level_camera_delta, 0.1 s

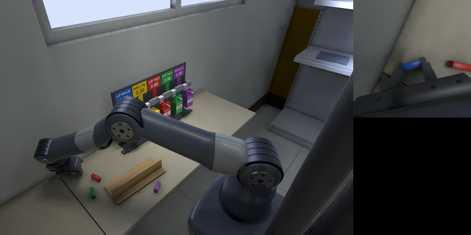R -407 719 583, 0 93 37, 100 0 0, 40. Base. Camera 737, 1 59 80, 100 -2 0

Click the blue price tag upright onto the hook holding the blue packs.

R500500500500500500490 B500500500
